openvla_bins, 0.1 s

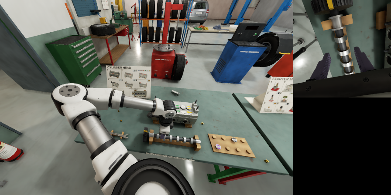R 95 211 593, 0 72 70, 14 -69 71, 55. Base. Camera 1477, 0 -72 -69

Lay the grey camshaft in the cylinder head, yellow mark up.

128 133 133 128 128 128 115 128 128 128
